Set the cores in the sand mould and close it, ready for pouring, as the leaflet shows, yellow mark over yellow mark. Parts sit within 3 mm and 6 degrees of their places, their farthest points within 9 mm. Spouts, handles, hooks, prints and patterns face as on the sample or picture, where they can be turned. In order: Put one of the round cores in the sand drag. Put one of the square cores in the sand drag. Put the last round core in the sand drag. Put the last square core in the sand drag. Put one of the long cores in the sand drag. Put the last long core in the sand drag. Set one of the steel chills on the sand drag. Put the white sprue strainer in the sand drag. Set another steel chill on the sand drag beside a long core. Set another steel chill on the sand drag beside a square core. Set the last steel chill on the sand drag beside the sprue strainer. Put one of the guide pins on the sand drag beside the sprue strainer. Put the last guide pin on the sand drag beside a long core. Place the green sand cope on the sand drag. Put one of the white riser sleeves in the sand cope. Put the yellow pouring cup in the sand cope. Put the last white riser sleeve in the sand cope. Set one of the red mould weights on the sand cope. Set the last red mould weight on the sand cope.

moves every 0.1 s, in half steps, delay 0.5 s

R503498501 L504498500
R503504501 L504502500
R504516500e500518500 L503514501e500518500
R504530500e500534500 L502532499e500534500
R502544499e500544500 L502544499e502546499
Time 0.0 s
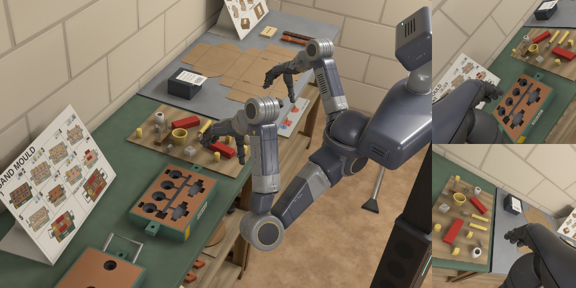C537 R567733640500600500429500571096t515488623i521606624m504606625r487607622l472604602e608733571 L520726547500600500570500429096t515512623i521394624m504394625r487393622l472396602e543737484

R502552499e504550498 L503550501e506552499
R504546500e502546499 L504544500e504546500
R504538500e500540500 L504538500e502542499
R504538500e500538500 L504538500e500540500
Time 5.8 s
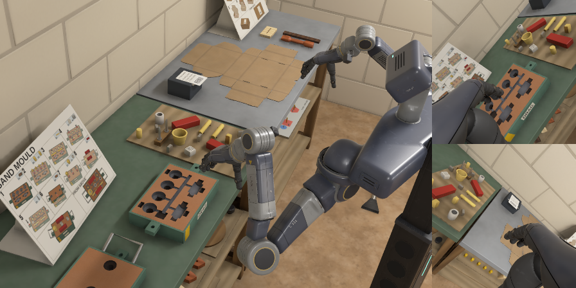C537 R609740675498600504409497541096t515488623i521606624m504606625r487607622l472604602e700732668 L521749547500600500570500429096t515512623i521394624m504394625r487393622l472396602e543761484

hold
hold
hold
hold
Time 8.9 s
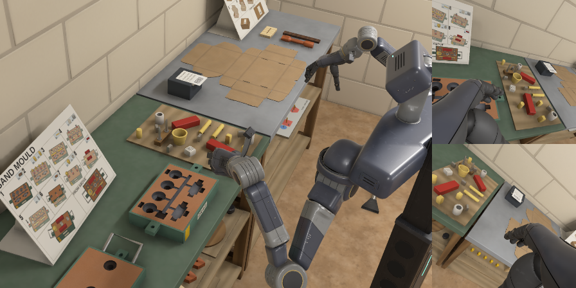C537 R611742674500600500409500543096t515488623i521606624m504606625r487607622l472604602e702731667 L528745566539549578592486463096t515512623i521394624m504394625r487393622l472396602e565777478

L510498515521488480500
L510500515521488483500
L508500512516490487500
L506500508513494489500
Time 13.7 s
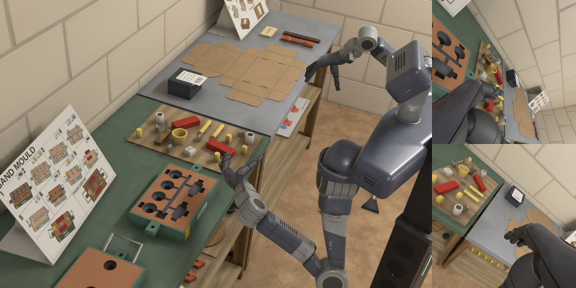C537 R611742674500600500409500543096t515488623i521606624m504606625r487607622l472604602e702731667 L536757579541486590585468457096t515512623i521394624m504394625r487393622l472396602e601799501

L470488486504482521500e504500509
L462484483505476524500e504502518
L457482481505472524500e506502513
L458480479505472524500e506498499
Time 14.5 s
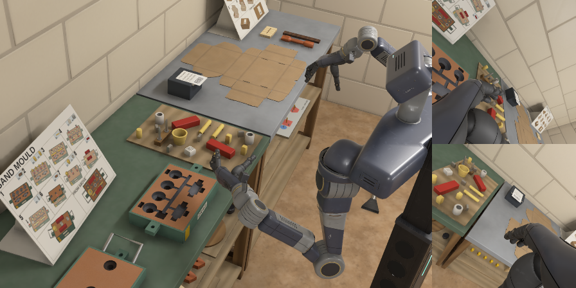C537 R611742674500600500410500543096t515488623i521606624m504606625r487607622l472604602e702731667 L526753576525490596596488474096t515512623i521394624m504394625r487393622l472396602e603802518

L521432512505500529500e472502592
L546424524505512531500e459496615
L555430526502518530500e454488599
L559442524499522530500
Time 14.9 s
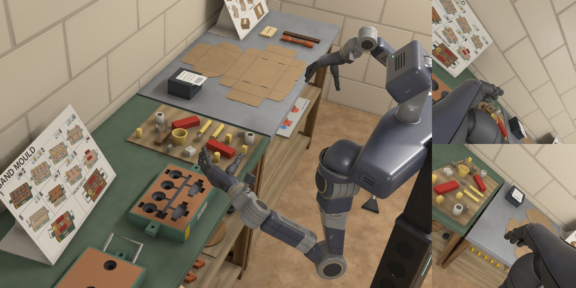C537 R611742674500600500409500543096t515488623i521606624m504606625r487607622l472604602e702731667 L518746571507489599600506494096t515512623i521394624m504394625r487393622l472396602e603802518

L559452520496522531500
L557460516496522531500
L555468515494522532500
L552474514491520531500
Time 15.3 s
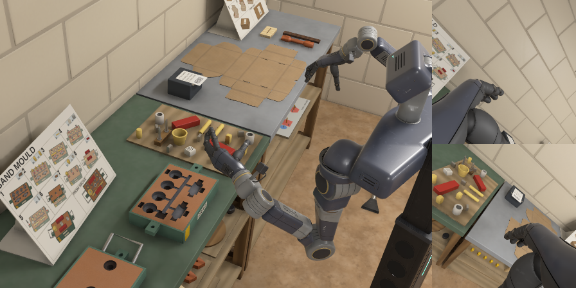C537 R611742675500600500410500543096t515488623i521606624m504606625r487607622l472604602e702731667 L526731576515488598595528489096t515512623i521394624m504394625r487393622l472396602e596801539

L546480511491518531500
L542484508491518531500
L538488505491516531500
L534492505492514533500e463486507
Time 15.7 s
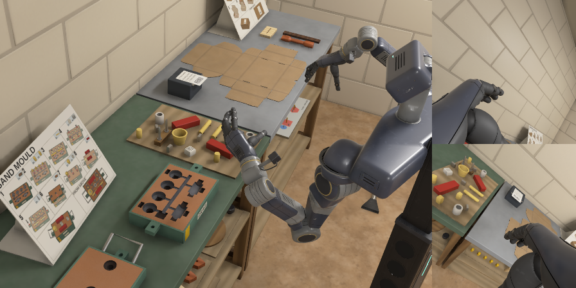C537 R611742674500600500409500543096t515488623i521606624m504606625r487607622l472604602e702731667 L540722580533498594582549472096t515512623i521394624m504394625r487393622l472396602e586798550

L530498505490514534500e463492489
L524502504489514532500e461494479
L521504501489514532500e459494476
L518506500489514532500e458492474
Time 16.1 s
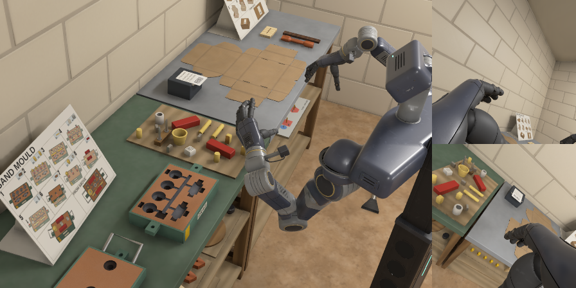C537 R611742675500600500410500543096t515488623i521606624m504606625r487607622l472604602e702731667 L550719583544514589564565458096t515512623i521394624m504394625r487393622l472396602e577793555

L511510499488514533500e459490471
L506512499487514531500e459488471
L504514498487514531500e460488469
L498516496487514531500e461486466
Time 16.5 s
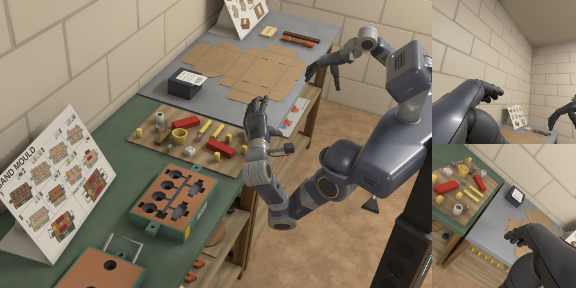C537 R611742675500600500409500543096t515488623i521606624m504606625r487607622l472604602e702731667 L555720584547533582540574447096t515512623i521394624m504394625r487393622l472396602e568792552

L495518494487514531500e460484464
L489520492486514530500e459482462
L482522491484514530500e460478460
L475524490484516530500e461476457
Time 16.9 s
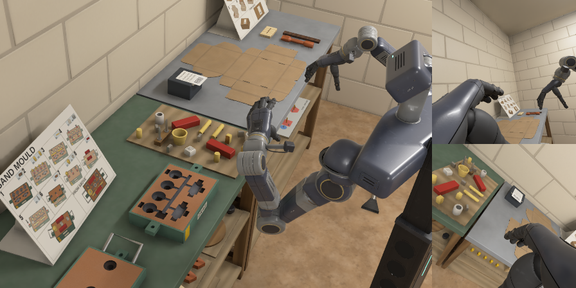C537 R611742675500600500410500543096t515488623i521606624m504606625r487607622l472604602e702731667 L557724584544553572515575436096t515512623i521394624m504394625r487393622l472396602e558789545

L469526487483516529500e463474454
L460528482480516528500e463470449
L448532477479516526500e463466440
L436536470479514524500e467462429
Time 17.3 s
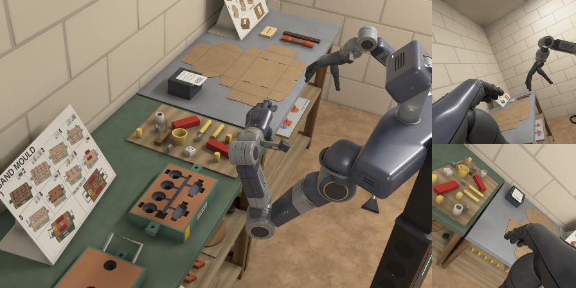C537 R611742674500600500410500543096t515488623i521606624m504606625r487607622l472604602e702731667 L554729583537571560490568427096t515512623i521394624m504394625r487393622l472396602e549785537

L426538459478512522500e470458423
L419538451479508517500e478456417
L420538444482504513500e486454415
L424534437484502513500e494452416
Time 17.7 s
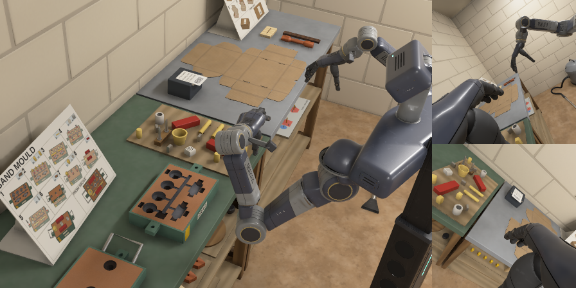C537 R611742674500600500409500543096t515488623i521606624m504606625r487607622l472604602e702731667 L544737579527585544467552421096t515512623i521394624m504394625r487393622l472396602e541778525

L426530432486498512500e499452422
L430524428487496509500e504452428
L437520424488494508500e508454436
L448518428490492507500e511462445
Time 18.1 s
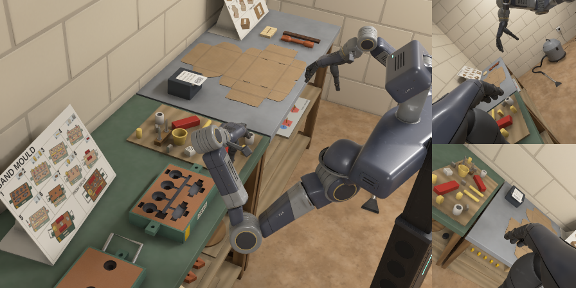C537 R611742674500600500409500543096t515488623i521606624m504606625r487607622l472604602e702731667 L526746568518594528456533417096t515512623i521394624m504394625r487393622l472396602e536769507

L464512442492494506500e510472462
L478506462496496504500e506480477
L491502482
hold
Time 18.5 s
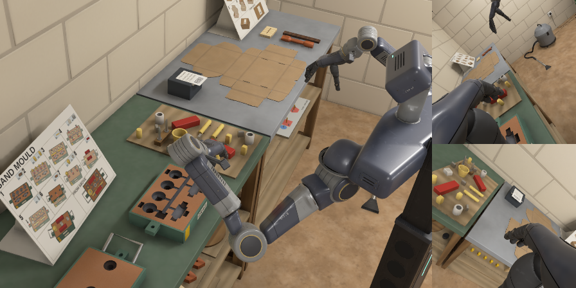C537 R611742674500600500410500543096t515488623i521606624m504606625r487607622l472604602e702731667 L510752551511598519456522413096t515512623i521394624m504394625r487393622l472396602e537758490

hold
hold
hold
L503498501
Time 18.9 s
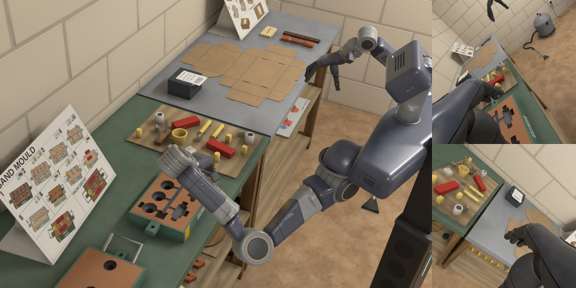C537 R611742674500600500409500543096t515488623i521606624m504606625r487607622l472604602e702731667 L504754542508598516459518411096t515512623i521394624m504394625r487393622l472396602e539754484

hold
L503498501
hold
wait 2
Rm500497500
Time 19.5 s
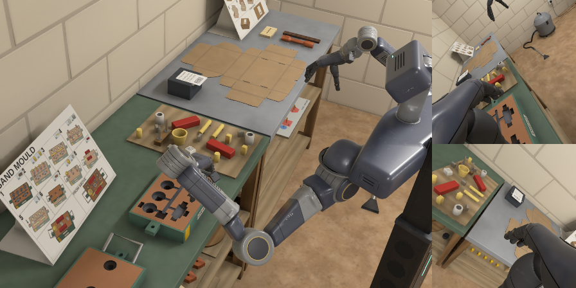C537 R611742674500600500409500543096t515488623i521606624m504606625r487607622l472604602e702731667 L504754543508598516458517411096t515512623i521394624m504394625r487393622l472396602e539754484

Ri498500500m500480498r500487501l500497502
Ri496500500m500453483r500460494l502476507
Ri495500500m502445459r502440468l506444494
Rm503462455r503451451l507440465
Ri498500500m502486469r503477455l504464454
Rl501493468
Rm500500496r500500492l500501486
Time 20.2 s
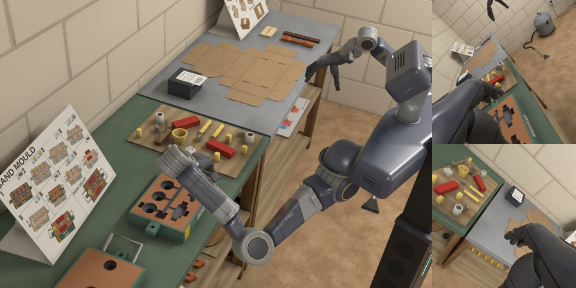C537 R611742674500600500409500543096t515488623i520606624m504592624r487598622l472602604e702731667 L504754543508598516458517411096t515512623i521394624m504394625r487393622l472396602e539754484

Rr500500497
Rl501500497 B504503505
B513510517
B523519531
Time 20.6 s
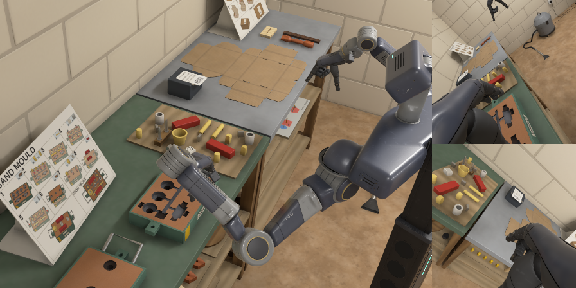C537 R611742674500600500410500543071t515488623i516605624m506544577r490540571l478538568e702731667 L504754543508598516458517411096t515512623i521394624m504394625r487393622l472396602e539754484

B532528544
B540534554
B544538560
B544539561
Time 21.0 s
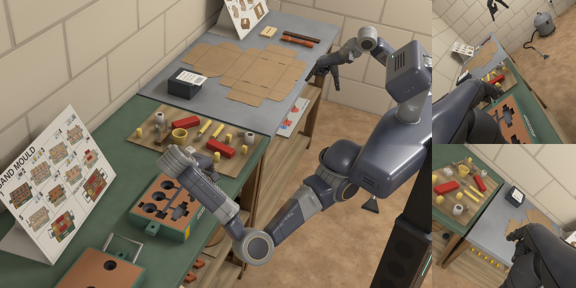C537 R609742674500600500409500541072t515488623i515606624m506544575r490540567l479539560e696731669 L504754541507599516459517410096t515512623i521394624m504394625r487393622l472396602e537754482

B542537558
B537533552
B530526542
B521518530
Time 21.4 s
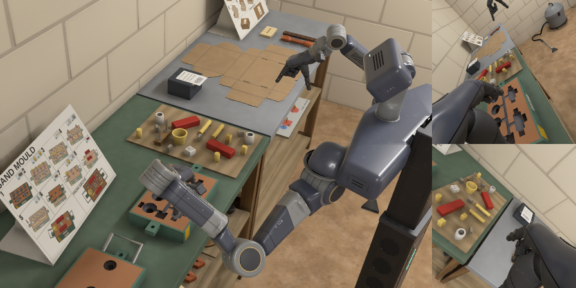C537 R570742668500600500404500528072t515488623i515606624m506544575r490540566l479539560e654731676 L485754522505599516473517405096t515512623i521394624m504394625r487393622l472396602e527754467

B511509515
hold
hold
hold
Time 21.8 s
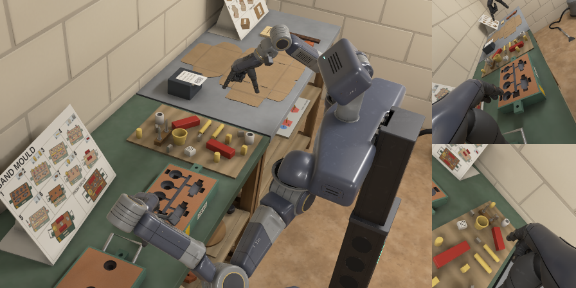C537 R526742654500600500401500511072t515488623i515606624m506544575r490540566l479539560e612731676 L468755494503598517490518402096t515512623i521394624m504394625r487393622l472396602e520754449

hold
hold
hold
hold
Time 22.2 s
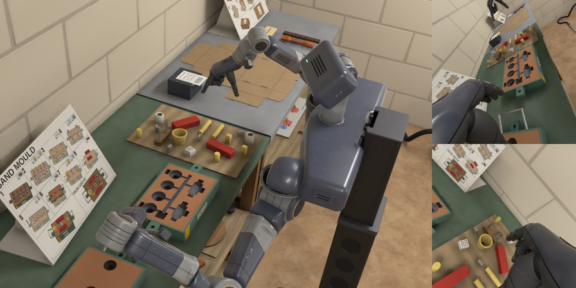C537 R518742649500600500400500507072t515488623i515606624m506544575r490540566l479539560e606731675 L465754488502598517493518402096t515512623i521394624m504394625r487393622l472396602e519754446

hold
hold
R502500499t500501500i500499500
R500506496t500509502i500491502
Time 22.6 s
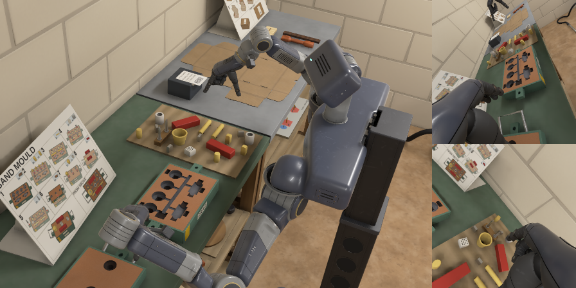C537 R517742650500600500400500507072t515488623i515606624m506544575r490540566l479539560e605731676 L465754488502598517493517402096t515512623i521394624m504394625r487393622l472396602e519754446

R502514490t500512501i500488501
R503520487t500515501i500485501
R504524485500498500500t500511500i500488500
R504532480t500511500i500488500
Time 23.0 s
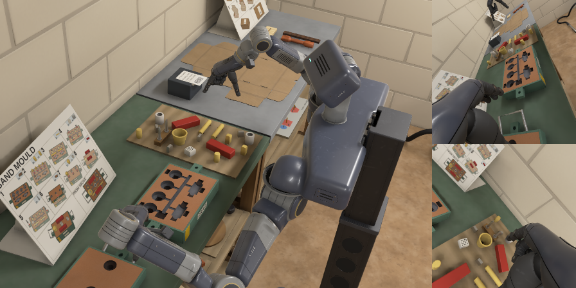C537 R518742650500600500400500507072t515488623i515605624m506544575r490540566l479539560e605731676 L465754488502598517493517402096t515512623i521394624m504394625r487393622l472396602e519754446

R504538476t500512500i500488500
R503540474500498500500t500511500i500488500
R503542474t500510500i500495500e501524497
R503542474t500508500i500495500e504520498
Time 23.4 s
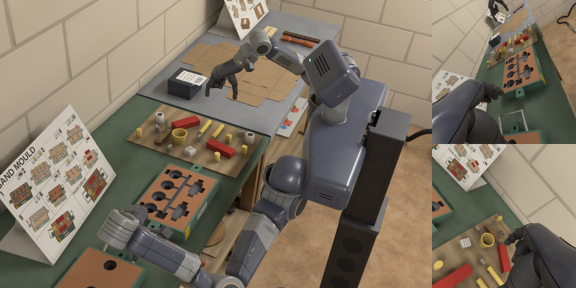C537 R518745647500600500400500507049t515503625i515590625m506544575r490540566l479539560e605734675 L465754488502598517493517402096t515512623i521394624m504394625r487393622l472396602e519754446

R503542474t500502499i500494499m500500499r500500499e504522498
R501542475499498503500t501516496i502478495m500500497r500500498l500500498e502524495
R501542475t500504499i500496499m500499500r500501500l500500499e498526492
R504542476500498500500t501516497i501488497m500500499r500501498l500500499e496526493
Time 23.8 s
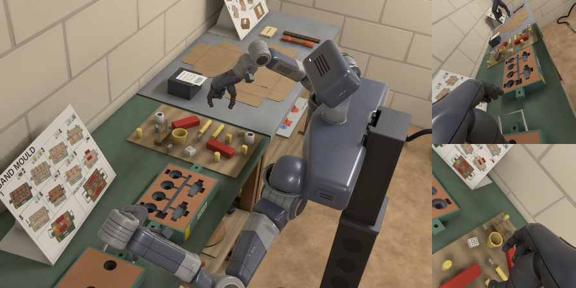C537 R518754642500600500400500505028t515516625i515575626m506544575r490540566l479539560e605739675 L465754488502598517493517402096t515512623i521394624m504394625r487393622l472396602e519754446

R504542476t499493502i498511503m500500502r500500501l500500501e496526493
R502542477500498500500i499510502e500522496
R502542477m500500501e499524494
R503540479e498526492
